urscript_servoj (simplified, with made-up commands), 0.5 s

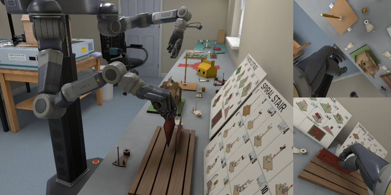R joints 50 30 -53 99 26 -57 0, 590 -215 109, 36 7 -93, 91 18 37, 0, tips 16 42 124, 24 54 125, 9 54 125, -9 40 59, -20 38 54. L joints 73 96 -84 81 118 -102 113, 427 319 237, -1 -85 -53, 26 -52 82, 21, tips 15 -29 125, 23 -65 125, 6 -65 125, -10 -40 66, -21 -39 60. Torso joints 560. Base. Camera 817 -878 438, -40 85 -35, 91 42 0
right: servoj([0.8742, 0.5187, -0.9320, 1.7345, 0.4534, -0.9895, 0.0044])
right: rq_move(255)
right: set_thumb([0.016, 0.042, 0.124])
right: set_index([0.024, 0.054, 0.125])
right: set_middle([0.009, 0.054, 0.125])
right: set_ring([-0.009, 0.040, 0.059])
right: set_little([-0.020, 0.038, 0.054])
left: servoj([1.2661, 1.6722, -1.4582, 1.4208, 2.0617, -1.7871, 1.9744])
left: rq_move(198)
left: set_thumb([0.015, -0.029, 0.125])
left: set_index([0.023, -0.065, 0.125])
left: set_middle([0.006, -0.065, 0.125])
left: set_ring([-0.010, -0.040, 0.066])
left: set_little([-0.021, -0.039, 0.060])
set_torso([0.560])
set_base([0.000, 0.000, 0.0000])

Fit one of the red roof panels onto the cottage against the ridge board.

right: servoj([0.8662, 0.5404, -0.9201, 1.7506, 0.4609, -1.0187, 0.0184])
right: set_thumb([0.020, 0.076, 0.106])
right: set_index([0.020, 0.039, 0.117])
right: set_middle([0.004, 0.037, 0.116])
right: set_ring([-0.009, 0.040, 0.058])
left: set_thumb([0.015, -0.028, 0.125])
set_base([0.000, 0.000, -0.0001])
